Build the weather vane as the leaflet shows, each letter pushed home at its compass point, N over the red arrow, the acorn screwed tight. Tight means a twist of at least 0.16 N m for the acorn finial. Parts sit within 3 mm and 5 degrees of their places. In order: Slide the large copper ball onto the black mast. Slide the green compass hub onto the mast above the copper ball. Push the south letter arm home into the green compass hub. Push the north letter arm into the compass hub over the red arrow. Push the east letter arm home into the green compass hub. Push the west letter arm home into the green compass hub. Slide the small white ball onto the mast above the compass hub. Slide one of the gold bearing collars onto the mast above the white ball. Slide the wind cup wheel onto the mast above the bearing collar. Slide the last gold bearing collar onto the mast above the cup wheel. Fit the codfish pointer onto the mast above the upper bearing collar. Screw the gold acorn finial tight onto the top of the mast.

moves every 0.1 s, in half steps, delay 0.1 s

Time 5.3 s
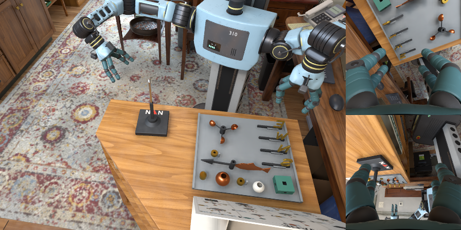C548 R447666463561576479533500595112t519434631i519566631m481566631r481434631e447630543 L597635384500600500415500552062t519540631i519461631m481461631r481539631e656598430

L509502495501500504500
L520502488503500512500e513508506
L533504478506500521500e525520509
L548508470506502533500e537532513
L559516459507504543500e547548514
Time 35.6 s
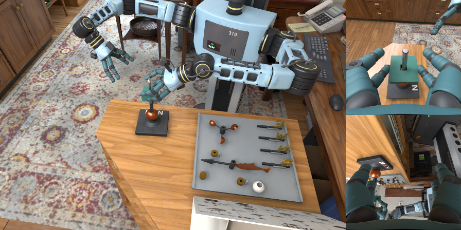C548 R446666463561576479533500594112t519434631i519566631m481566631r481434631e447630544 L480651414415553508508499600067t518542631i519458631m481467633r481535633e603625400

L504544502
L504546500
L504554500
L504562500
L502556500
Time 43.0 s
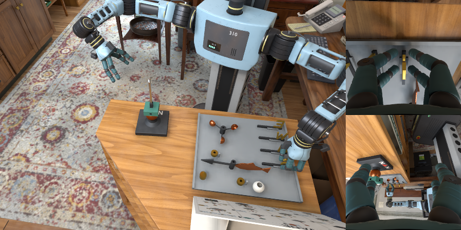C548 R447666463561576479533500595112t519434631i519566631m481566631r481434631e447631544 L606693363501600500487500401018t518517631i519483631m481483631r481517631e661636416

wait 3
L500502502
hold
hold
Lm500510499r500491499
hold
L500500502m500510498r500490499
Lr500493499
Lm500509497r500490497
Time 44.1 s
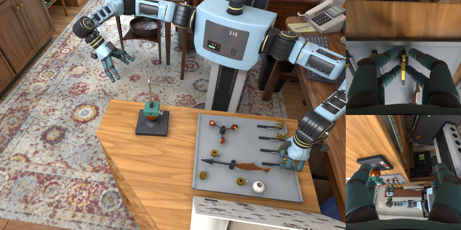C548 R447666463561576479533500595112t519434631i519566631m481566631r481434631e447631544 L606693363501600500487500401018t518517631i519483631m481491630r481510631e662637416

Lm500511496r500488496
Lm500512496r500487495
Lm500513495r500486493
Lm500514493
Lr500486493
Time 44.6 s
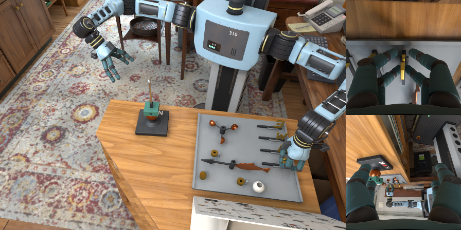C548 R447666463561576479533500595112t519434631i519566631m481566631r481434631e447631544 L606693363501600500487500401018t518517631i519483631m481492631r481509631e662636416

hold
hold
L498474502500496500500
L492448503500486500500
L477434503500464500500
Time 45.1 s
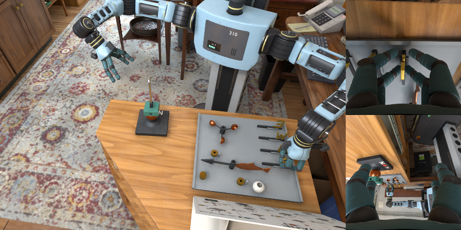C548 R447666463561576479533500595112t519434631i519566631m481566631r481434631e447631544 L606692363501600500488500401018t518517631i519483631m481492631r481509631e661636416

L461438505500442500500e478476483
L449448508500426500500
L445456507500418500500
L445462507500416502500
L445466507500416502500
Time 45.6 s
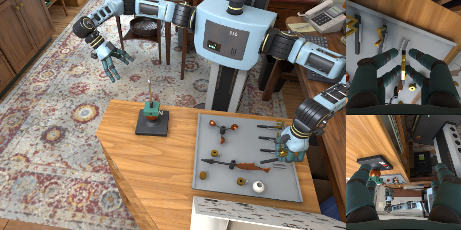C548 R447666463561576479533500595112t519434631i519566631m481566631r481434631e447631543 L599680364501600500526500403018t518517631i519483631m481492631r481509631e657633412

L442468509500414502500
L442472509500414500500
L442474509500414500500e455474476
L445478507500414500500
L445480507500414502500
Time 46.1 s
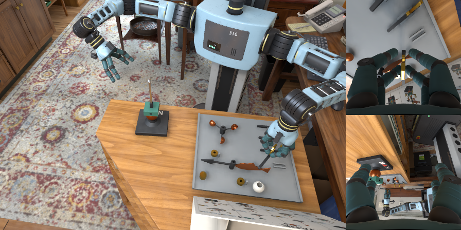C548 R447666463561577479533500595112t519434631i519566631m481566631r481434631e447631544 L587673365501600500576499435018t518517631i519483631m481492631r481509631e649629407

L445482507500414502500
L445486507500414502500
L444488509500414500500
L442490509500414500500
L442492509500416500500e451480486
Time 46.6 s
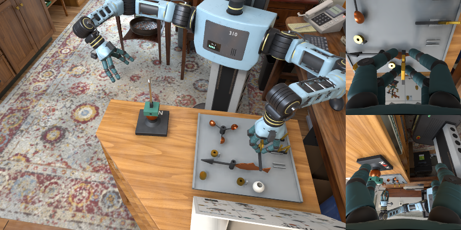C548 R447666463561577479533500595112t519434631i519566631m481566631r481434631e447631544 L574669366501600500600499496018t518517631i519483631m481492631r481509631e639626403

L445494507500416502500e451478488
L445496507500414502500
L445498507500414502500
L445500507500414500500
L444504509500414500500
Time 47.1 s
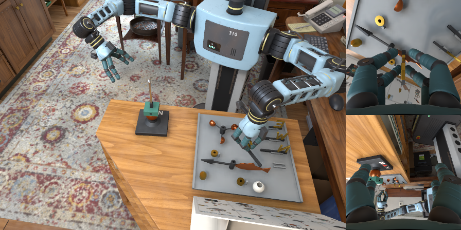C548 R447666463561576479533500594112t519434631i519566631m481566631r481434631e447631544 L562668368500600501585499553018t518517631i519483631m481492631r481509631e629623401

L444506509500414500500
L444506509498414500500e448488496
L445506507498416500500e448488498
L445506507498416500500e446486499
L445506507500414502500e447486502
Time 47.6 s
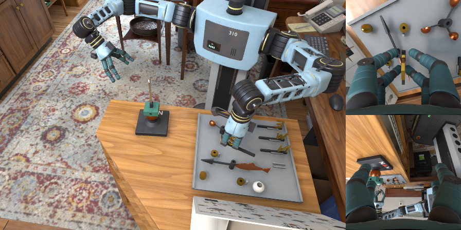C548 R447666463561576479533500595112t519434631i519566631m481566631r481434631e447631544 L551669369501600501545499590018t518517631i519483631m481492631r481509631e621621400

L445506507500414502500
L445506507500414502500
L445506507500416500500
L444506509500416500500
L444506509500414500500
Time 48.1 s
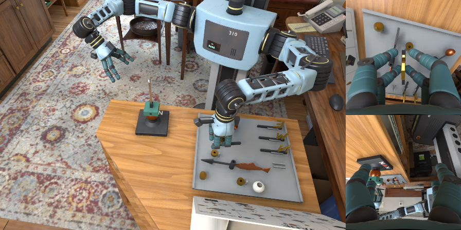C548 R447666463561576479533500595112t519434631i519566631m481566631r481434631e447631544 L539670370500600501486499599018t518517631i519483631m481492631r481509631e610620400

L444506509498414500500
L447506508498414502500e442492513
L447506508498416502500
L449506508500420502500
L455506507500428500500
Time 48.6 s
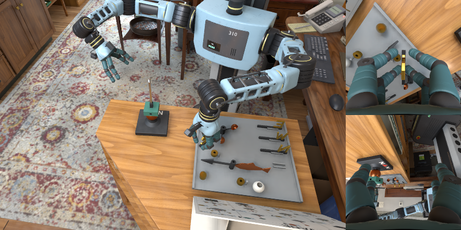C548 R446666463561576479533500595112t519434631i519566631m481566631r481434631e447631544 L528671371500600501432499573018t518517631i519483631m481492631r481509631e598619402

L469504504500450500500
hold
hold
hold
hold
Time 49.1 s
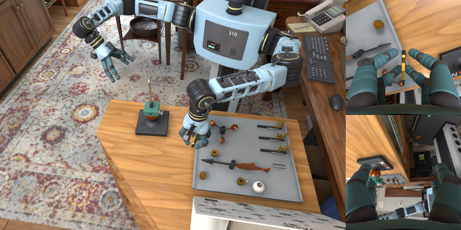C548 R446666463561576479533500595112t519434631i519566631m481566631r481434631e447631544 L521671372500600501412499547018t518517631i519483631m481492631r481509631e591620404

hold
hold
hold
L506502501
hold
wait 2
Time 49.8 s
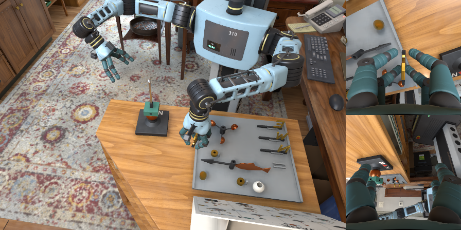C548 R446666463561576479533500595112t519434631i519566631m481566631r481434631e447631544 L521671372499600501412499547018t518517631i519483631m481492631r481509631e592620404

hold
B500498501
B501491506
B504482512
B506472519
B508464524
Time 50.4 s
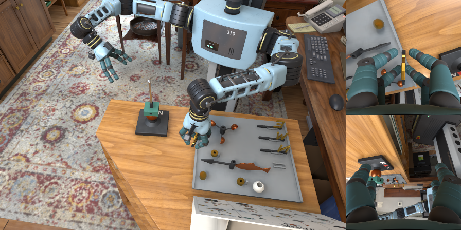C548 R444666462561577480530500595112t519434631i519566631m481566631r481434631e443631543 L521671373499600501411499545018t518517631i519483631m481492631r481509631e590620405

B509456530
B511449534
B512444538
B513440541
B514438543
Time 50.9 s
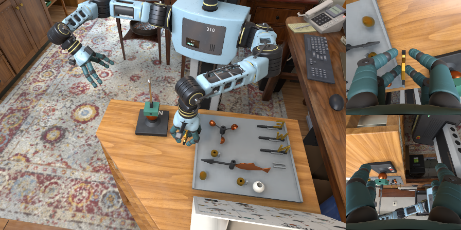C548 R425666455563576488519500598112t519434631i519566631m481566631r481434631e417631535 L512671375499600501406499534018t518517631i519483631m481492631r481509631e579620415

B515436543
B515437542
B514439541
B512443539
B511448536
